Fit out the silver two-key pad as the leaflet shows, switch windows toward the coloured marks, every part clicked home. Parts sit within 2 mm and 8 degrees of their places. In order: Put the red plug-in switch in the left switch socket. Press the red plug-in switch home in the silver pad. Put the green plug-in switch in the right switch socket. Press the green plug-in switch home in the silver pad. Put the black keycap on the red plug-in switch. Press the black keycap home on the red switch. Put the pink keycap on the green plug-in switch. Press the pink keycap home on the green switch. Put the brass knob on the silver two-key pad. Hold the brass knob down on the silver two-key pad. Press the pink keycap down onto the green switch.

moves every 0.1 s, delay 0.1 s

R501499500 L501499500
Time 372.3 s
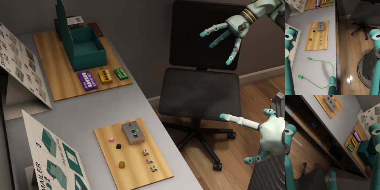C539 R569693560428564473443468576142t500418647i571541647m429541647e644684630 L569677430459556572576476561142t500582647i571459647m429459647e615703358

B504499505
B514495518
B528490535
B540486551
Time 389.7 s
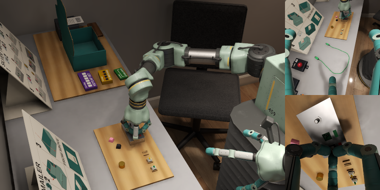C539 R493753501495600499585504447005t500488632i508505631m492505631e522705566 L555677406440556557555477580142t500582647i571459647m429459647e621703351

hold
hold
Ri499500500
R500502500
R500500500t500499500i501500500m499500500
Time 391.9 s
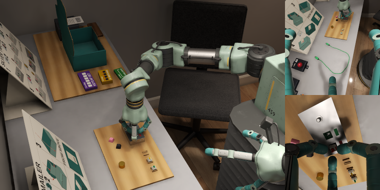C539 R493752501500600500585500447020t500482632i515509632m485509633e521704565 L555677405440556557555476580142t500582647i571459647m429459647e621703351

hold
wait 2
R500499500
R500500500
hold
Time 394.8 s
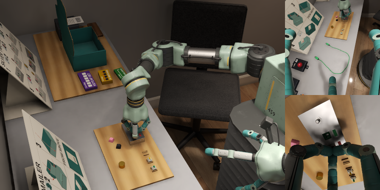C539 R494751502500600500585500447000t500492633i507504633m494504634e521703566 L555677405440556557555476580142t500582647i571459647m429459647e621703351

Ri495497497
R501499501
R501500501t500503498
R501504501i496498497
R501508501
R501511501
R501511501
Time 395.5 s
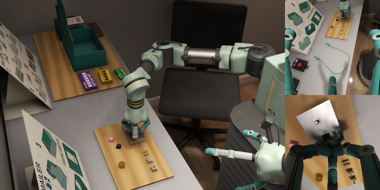C539 R493753501500600500585500447000t500493633i507504633m495504633e522705566 L555677405440556557555476580142t500582647i571459647m429459647e621703351

R501514501t500504497i494497496m506496496
R501517501501500499500t500505498m507496496
R501517501t500505498i493496496m507495496
R501516502t500506498i492496496m508495496
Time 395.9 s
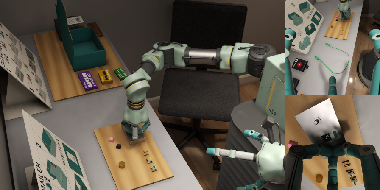C539 R493754501499600499585501447000t500492632i507504632m495504632e522705565 L555677405440556557555477580142t500582647i571459647m429459647e621703351

Rt500506497i491495495m509494495
hold
Rt500507497i490494494m510494494
R501514502t500506497i492496495m508495495
R501506502t500502499i497498499m503498499
R501498502t500499500i501500500m499500500
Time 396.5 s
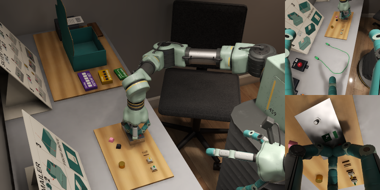C539 R493754501499600500585500447000t500492631i507504631m495504632e522705565 L555677405440556557555476580142t500582647i571459647m429459647e620703351

R501490502t500497500i502501500m498501500
R501485502t500496500i503502500m497502500
R502482501t500491501i508505501m491505501
R503486501t500490501i509505501m489506501
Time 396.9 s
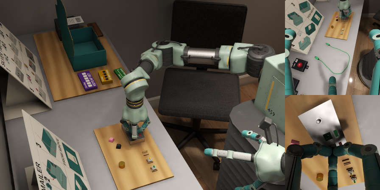C539 R493750502500600500585500447007t500488632i511506632m491506632e521702565 L554677405440556557555476580142t500582647i571459647m429459647e621703351

R502491500
hold
hold
hold
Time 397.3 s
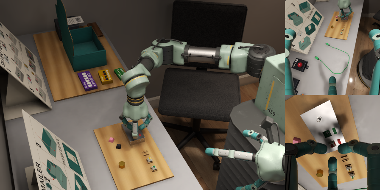C539 R494749501500600500585500447024t500480632i517510632m483510633e521701565 L555677405440556557555476580142t500582647i571459647m429459647e621703351

R501499501
R502499499
R506498491500502500500
R511497480500503500500
R517497467500505500500
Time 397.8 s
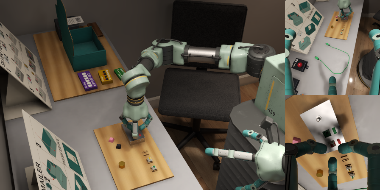C539 R494748500500600500584500446025t500480632i518510632m483510633e520701563 L555677406440556557555476580142t500582647i571459647m429459647e621703351

R522498457500507500500
R526500450500508500500
R527501447500509500500
R526503449499508501500e495506454
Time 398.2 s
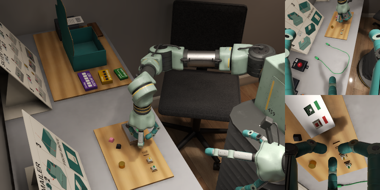C539 R502748485500600501579500439025t500480632i518510632m483510633e518703549 L555677405440556557555476580142t500582647i571459647m429459647e621703351

R524504454499508500500e497505457
R520507464499506500500
R515508473500505500500
R509506485
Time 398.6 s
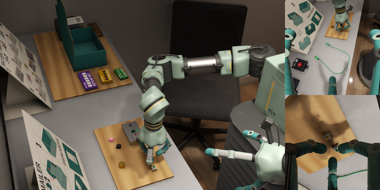C539 R510750469500600500574500432025t500480632i518510632m483510633e517705537 L555677405440556557555476580142t500582647i571459647m429459647e621703351

hold
hold
hold
R500499502
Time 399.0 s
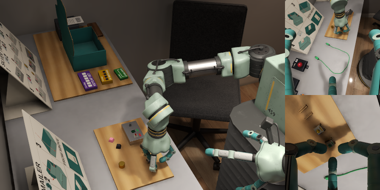C539 R511752466500600501572500431025t500480632i518510632m483510633e517706535 L555677405440556557555476580142t500582647i571459647m429459647e621703351

hold
hold
R500500502
hold
hold
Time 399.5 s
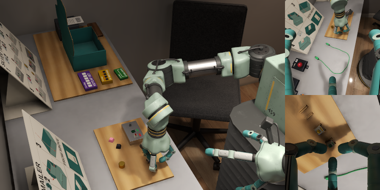C539 R511752466500600500573500431025t500480632i518510632m483510633e517706535 L555677405440556557555476580142t500582647i571459647m429459647e621703351

hold
R499503501500501500500
R497508501500502500500
R497513501e501506500
R499514501e501505502
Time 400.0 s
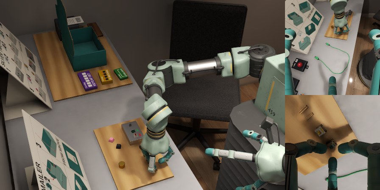C539 R510755466500600501571500430025t500480632i518510632m483510633e517707535 L555677405440556557555476580142t500582647i571459647m429459647e621703351

R500512501e501505502
R500509501e501505500
R500505501e501505500
Re500501498
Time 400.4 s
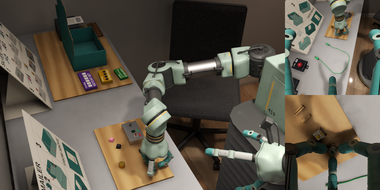C539 R510759466500600501571500430025t500480632i518510632m483510633e518709536 L555677405440556557555476580142t500582647i571459647m429459647e621703351

hold
R501499501
hold
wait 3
R501498500
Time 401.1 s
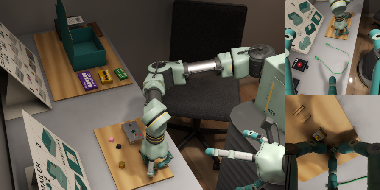C539 R510759466500600500571500430025t500480632i518510632m483510633e518709536 L555677405440556557555476580142t500582647i571459647m429459647e621703351

hold
hold
R501499501t500505500i496498500m504497500
hold
Rt500505500i496498500m504497500
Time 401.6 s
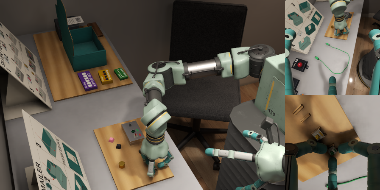C539 R510759466500600501571500430021t500482632i516509632m484509633e517709535 L555677405440556557555476580142t500582647i571459647m429459647e621703351

Rt500504500i496498500m505497500
Rt500499500i496498500m505498500
R501498501i496498500m501500500
Rt500501499i498499498m502499498
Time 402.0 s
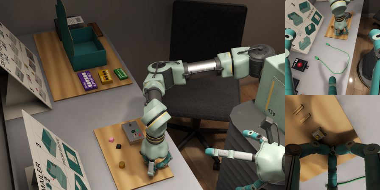C539 R510759466500600500571500430013t500485633i512507633m488507633e517709535 L555677405440556557555476580142t500582647i571459647m429459647e621703351

Rt500503499i498499498m503499498
R500495502m503498498
R499489504
R496482511
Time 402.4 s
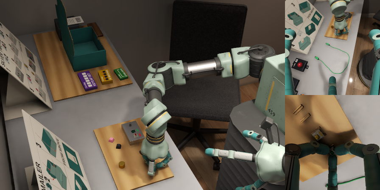C539 R510758466500600501571500430012t500485633i511507632m489507633e517708536 L555677405440556557555476580142t500582647i571459647m429459647e621703351

R492476521
R486476534
R481478546
R477483555
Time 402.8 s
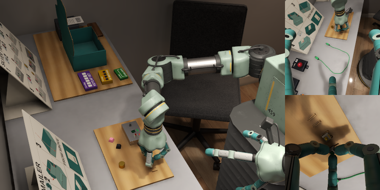C539 R506751474500600500571500430012t500485633i511507632m489507633e517702545 L555677405440556557555476580142t500582647i571459647m429459647e621703351

R475488559500501500500
R475493559
R475498557
R478502550
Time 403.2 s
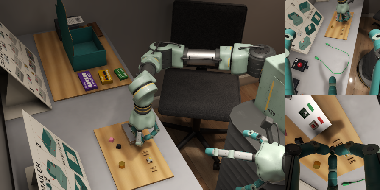C539 R498747494500600500571500429012t500485633i511507632m489507633e520699562 L555677405440556557555476580142t500582647i571459647m429459647e621703351

R482507541
R489510528
R495509515
R499506505
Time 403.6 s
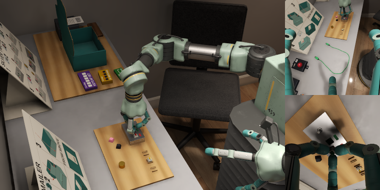C539 R491750508500600500571500429012t500485633i511507632m489507633e523699570 L555677406440556557555476580142t500582647i571459647m429459647e621703351

R501503500
R501501500
R501500500
hold
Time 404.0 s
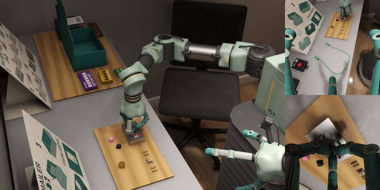C539 R491751508500600500571500429012t500485633i511507632m489507633e523700570 L555677405440556557555476580142t500582647i571459647m429459647e621703351

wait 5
R502502499499499502500
R502505498499498503500
R502505499
hold
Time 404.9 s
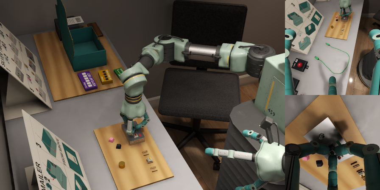C539 R491753507498600500572501430012t500485633i511507632m489507633e523701571 L555677405440556557555476580142t500582647i571459647m429459647e621703351

hold
hold
R500500501
hold
R500501501
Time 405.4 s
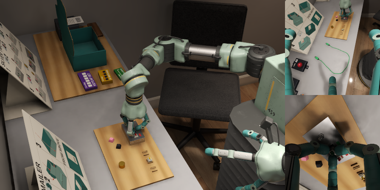C539 R491753507498600500572501431012t500485633i511507632m489507633e523701571 L555677405440556557555476580142t500582647i571459647m429459647e621703351

R500501501
R500502501
R501502501
R501501500
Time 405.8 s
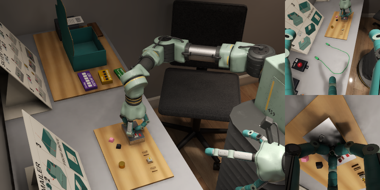C539 R491754508498600500572501431012t500485633i511507632m489507633e523702571 L555677405440556557555476580142t500582647i571459647m429459647e621703351

hold
hold
hold
Ri499500500m502498499
Rt500501500m501499500
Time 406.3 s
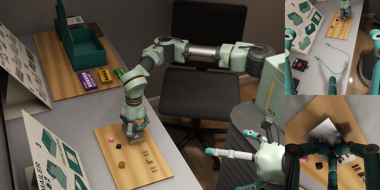C539 R491755508498600500572501430012t500485633i511507632m489507633e523702571 L555677405440556557555476580142t500582647i571459647m429459647e621703351

R501499501t500499500i501500500m499500500
Rt500497500i502501500m498501500
Rt500496500i503502500m497502500
Rt500498500
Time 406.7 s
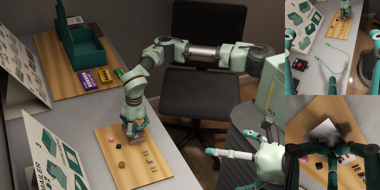C539 R491755508498600500572501431016t500482633i513508632m487508633e523702571 L555677405440556557555476580142t500582647i571459647m429459647e621703351

Ri502501500m497501500
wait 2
R501497500
R501495500
R501491500500500499500
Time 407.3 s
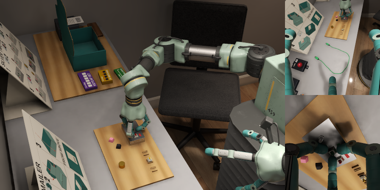C539 R491754508498600500572501430019t500482633i515509632m484509633e523702571 L555677405440556557555476580142t500582647i571459647m429459647e621703351

R501489501500500498500i501500500
R501488501
R501490501501500498500
hold
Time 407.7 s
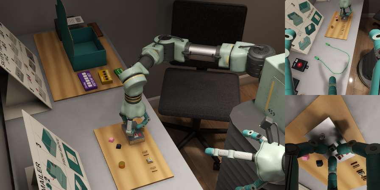C539 R491751508499600500572500430020t500482633i515509632m484509633e523700571 L555677405440556557555476580142t500582647i571459647m429459647e621703351

hold
hold
Rt500505500i496498500m504498500
R501500501m505497500
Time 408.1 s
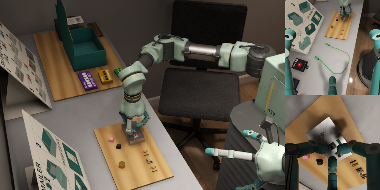C539 R491750508500600500572500430019t500483633i515508633m485509633e523699570 L555677405440556557555476580142t500582647i571459647m429459647e621703351

R501501501t500505500i496498500
Rt500505500i496498500m505497500
R501501500t500505500i496498500m505497500
R501501500t500505500i496498500m505497500
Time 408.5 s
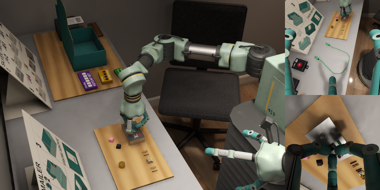C539 R491751508500600500572500430006t500490633i510506633m491505633e523700570 L555677405440556557555476580142t500582647i571459647m429459647e621703351

R502505500t500505500i496497500m505497500
R501508500t500505500i496497500
R501511501t500502499i497499499m502499498
R501511500t500503497i497498497m504497496
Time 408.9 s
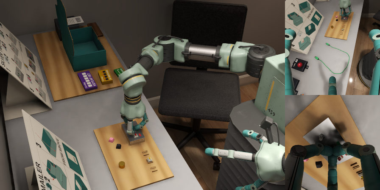C539 R491753508500600500572500430000t500493634i507504634m494504634e523701570 L555677406440556557555476580142t500582647i571459647m429459647e621703351

R502515501t500504496i495497495m506496495
R501517501500500500500
R501517501
Rt500505498i494497497m507495497
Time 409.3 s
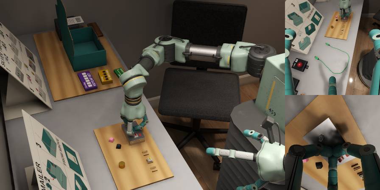C539 R491754508499600499572500430000t500492631i508504631m494504631e523702570 L555677405440556557555477580142t500582647i571459647m429459647e620703351

Rt500506499i493497497m507495497
Rt500506498m508495496
Rt500507498i492496496m509494496
R502513501m509494495
R502501501t500502499i496498497m504497497
R502487501t500494501i504503500m495502500
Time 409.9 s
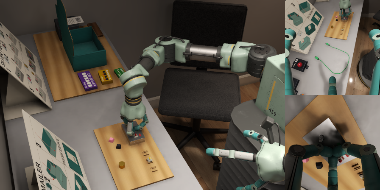C539 R491754508499600500572500430000t500492631i508504631m494504631e523702570 L555677405440556557555476580142t500582647i571459647m429459647e620703351

R502476501t500488502i509506501m489505501
R502468501t500488502i510507502m489506502
R503471501
R502479501t500497500
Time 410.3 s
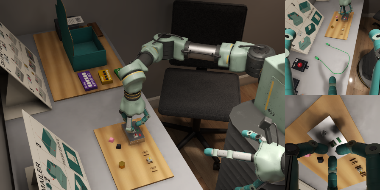C539 R491746508500600500572500430022t500480633i517510632m484509632e523697570 L555677405440556557555476580142t500582647i571459647m429459647e621703351

hold
R500495500
hold
hold
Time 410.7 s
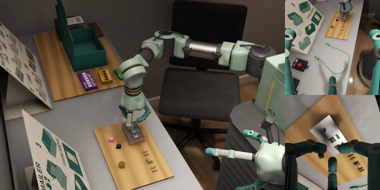C539 R491743508500600500572500430025t500479633i518510633m483510633e522695570 L554677405440556557555476580142t500582647i571459647m429459647e621703351

hold
Rm499500500
Rt500493506i506503506m493504506
Rt500475515i523513515m477513515
Rt500458515i538522515m462522515
Rt500452507i544526507m456526507
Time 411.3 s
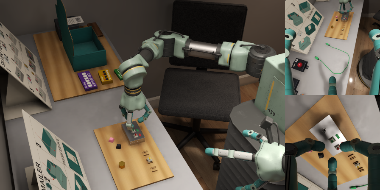C539 R491743508500600500572500430056t500464644i531518644m469518644e522695570 L555677405440556557555476580142t500582647i571459647m429459647e621703351

Rt500465500i532518500m468519500
Rt500479497i518510497m482511497
Ri507504498m493504498
hold
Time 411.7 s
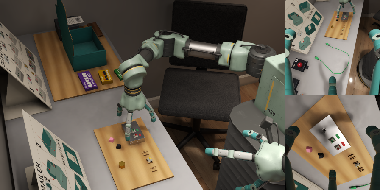C539 R491743508500600500572500430142t500420647i569540647m431540647e522695570 L555677406440556557555476580142t500582647i571459647m429459647e621703351

hold
hold
R498498498500503500500t500506500i496498500m503498500
R495497495500505500500t500513500i490494500m510494500
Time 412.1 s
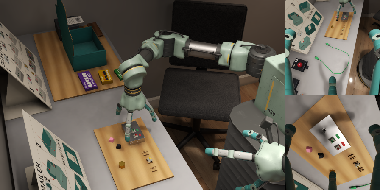C539 R491743508500600500572500430142t500418646i571541647m429541647e522695570 L555677405440556557555476580142t500582647i571459647m429459647e621703351

R493497492500507500500t500512500i490494500m510494500
R493498491500508500500t500510500i491495500m509495500
R494499492500508500500t500506500i491495500m509495500
R494499492500508500500t500505500i490494500m509495500
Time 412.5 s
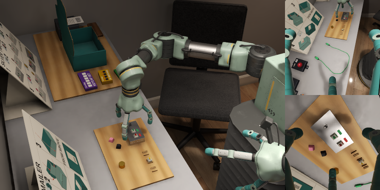C539 R489743505500600500565500424120t500433647i559534647m441534647e521695566 L555677405440556557555476580142t500582647i571459647m429459647e621703351

R494499492500508500500t500504500i490494500m509495500
R493499492500508500500t500506500i490494500m509495500
R493500492500508500500t500507500i490494500m509494500
R493500492500508501500t500508500i490494500m509494500
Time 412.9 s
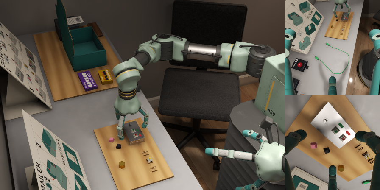C539 R486743502501600500558500418097t500439647i547527647m452528647e520695562 L555677405440556557555476580142t500582647i571459647m429459647e621703351

R494501492500508501500t500508500i490494500m510494500
R494501492500507501500t500509500i490494500m510494500
R494501493500507500500t500508500i489494500m511494500
R493501493499508500500t500510500i489494500m511494500
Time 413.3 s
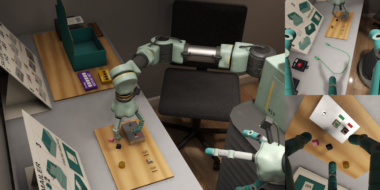C539 R484744499500600500550500413072t500450647i535520647m463521647e519696558 L555677405440556557555476580142t500582647i571459647m429459647e621703351

R493502492499508500500t500512500i489494500m511494500
R493503492500508500500t500512500i489494500m512493500
R494504492500508500500t500512500i495497500m506497500
R494506492500508500500t500513500i496497500m506497500
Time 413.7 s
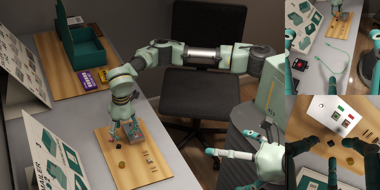C539 R481745496501600500541500409044t500464647i522513647m476514647e518697554 L555677405440556557555476580142t500582647i571459647m429459647e621703351

R494509493500507501500t500513500
R495511494500506501500t500508497i487493494m513492494
R497509497t500503499i499500499m502499499
Rt500501500
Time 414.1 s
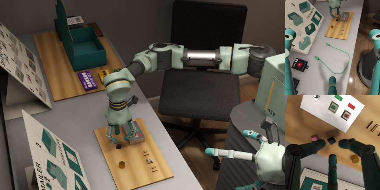C539 R478748493500600500533500406022t500477645i515508645m485509645e518699551 L555677405440556557555476580142t500582647i571459647m429459647e621703351

Rm495503502
Rt500501501
hold
R501499500
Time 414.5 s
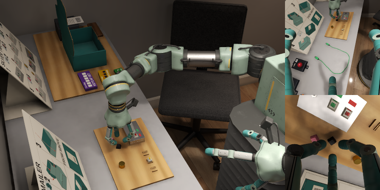C539 R478749493500600500533500406028t500478647i519511646m481511646e518699551 L555677405440556557555476580142t500582647i571459647m429459647e621703351

R500504500500496500500
R499510500500493500500
R499515500500493500500
R500516500500495500500
R501514500
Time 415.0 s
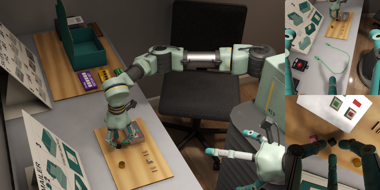C539 R478753493500600500539500408028t500478647i519511646m481511646e518702551 L555677405440556557555476580142t500582647i571459647m429459647e621703351

R501510501
R501506501
R501502501
hold
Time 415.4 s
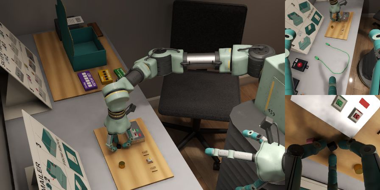C539 R478757493500600500540500409028t500478647i519511646m481511646e518704551 L555677405440556557555476580142t500582647i571459647m429459647e621703351

hold
Rt500504500i498498501m503498501
Rt500505500i497498501
Rt500505500i496498500m504498500
Rt500505500i495497500m505497500
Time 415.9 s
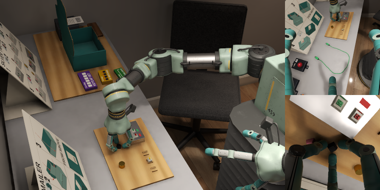C539 R478757493500600500540500408023t500482647i517510647m483510647e518704551 L555677405440556557555476580142t500582647i571459647m429459647e621703351

R500499501t500505500i495497500m505497500
Rt500505500i495497500m505497500
Rt500500499i495497500m501499500
Rt500502499i497499499m503497498
